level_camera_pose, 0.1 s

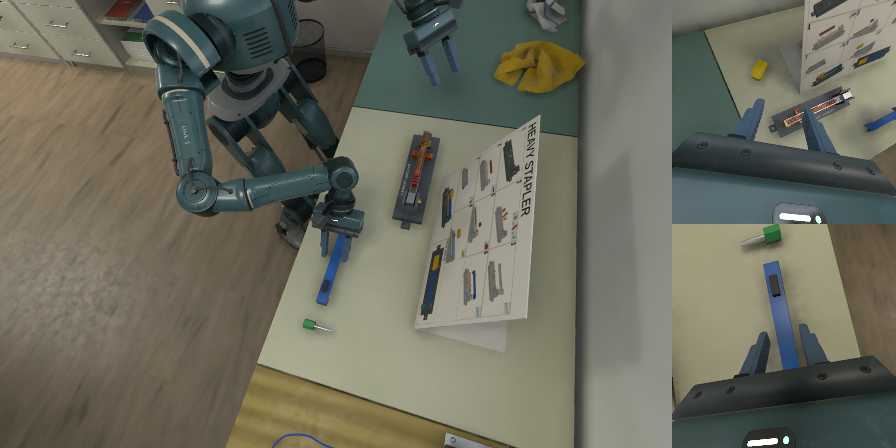R -94 811 356, -17 84 -52, -95 -1 30, 42. L 187 614 716, 38 78 -49, -78 -1 -62, 54. Base. Camera 851, -10 88 47, 99 11 0
R477703339483584448405499530042 L547653429538578451422499438054 B500500500

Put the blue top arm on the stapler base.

R477706339483584448405499530042 L547654429
